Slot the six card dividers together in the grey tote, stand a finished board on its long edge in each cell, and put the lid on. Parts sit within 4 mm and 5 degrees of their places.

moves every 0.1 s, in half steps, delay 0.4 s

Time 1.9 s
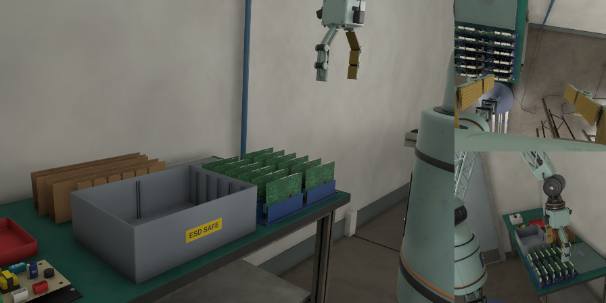C514 R588520571500600500570500571176e598342499

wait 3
Re500504493
R500498500e501508487
Re502512485
Re502512485
Re502514482
Re503518480
Re503520476
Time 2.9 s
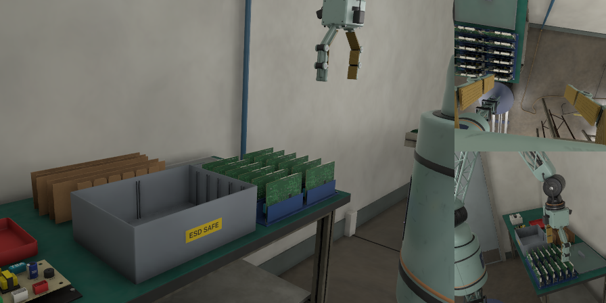C514 R588520571500600500570500571176e598343498

Re503522476
Re504524474
Re502526473
Re502528473
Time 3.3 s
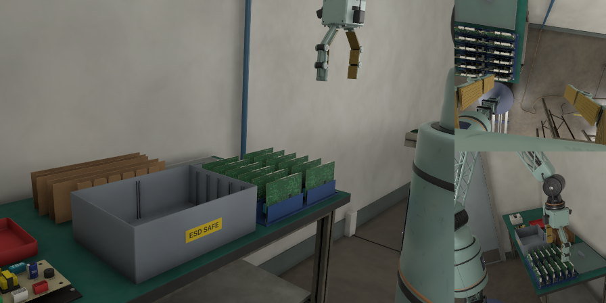C514 R588519571500600500570500571176e599346494

Re504528474
Re504528474
Re503530476
Re503530476
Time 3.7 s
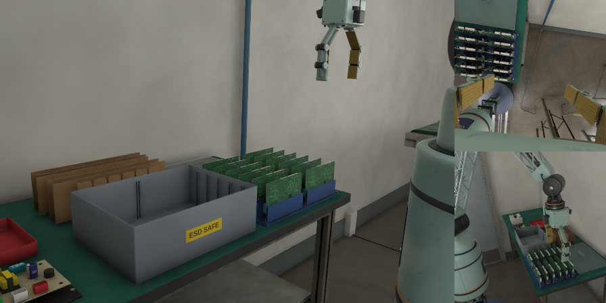C514 R588519571500600500570500571176e599351489

Re503530476
Re503530476
Re502532478
Re502532478
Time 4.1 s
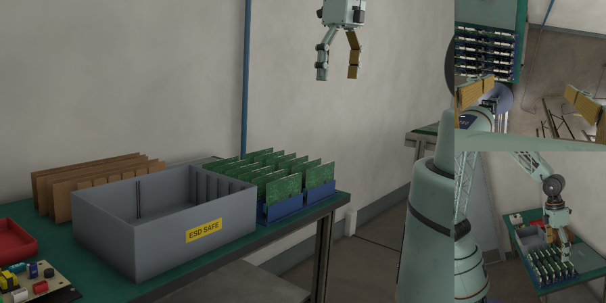C514 R588519571500600500570500571176e600356483

Re502532478
Re504534479
R500502500e503536480
Re503536480
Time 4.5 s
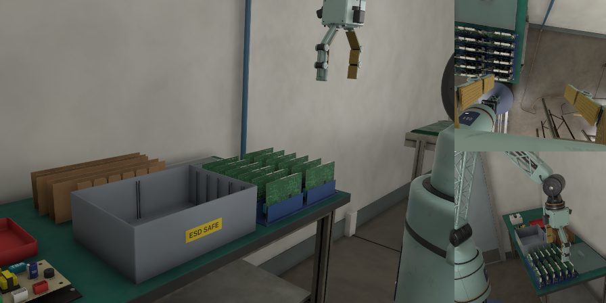C514 R588519571500600500570500571176e601363478

Re503530483
Re502522489
Re501518494
hold
